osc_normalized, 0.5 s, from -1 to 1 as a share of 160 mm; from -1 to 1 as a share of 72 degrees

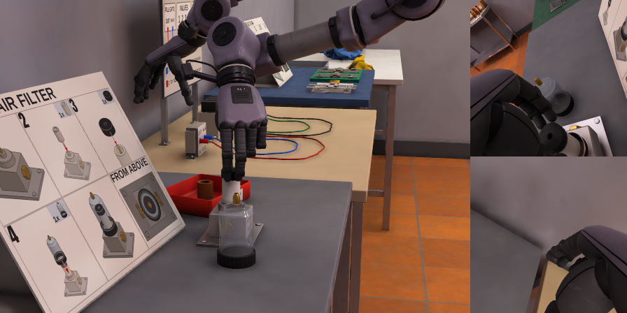R 621 45 173, 0 0 -100, 100 0 0, 96, tips 15 -12 123, 26 105 124, 5 106 125, -16 106 122, -40 102 103. L 354 358 117, 1 -1 -100, 46 -89 1, 39, tips 15 -20 125, 23 -73 125, 5 -74 125, -11 -40 66, -27 -37 59. Base. Camera -59 1464 410, 33 -91 -23, -94 -34 0

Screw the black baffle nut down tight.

[0.000, 0.000, 0.000, 0.000, 0.000, 0.000, -1.00, 0.000, 0.000, 0.000, 0.000, 0.000, 0.000, 0.000, 0.000, 0.000, 0.000, 0.000, 0.000, 0.000, 0.000, 0.000, -0.004, 0.005, 0.004, -0.002, 0.002, 0.615, 0.74, 0.003, -0.078, -0.015, -0.006, 0.047, -0.009, 0.000, 0.042, -0.011, 0.001, -0.003, -0.006, 0.000, 0.000, 0.000, 0.000, 0.000, 0.000]
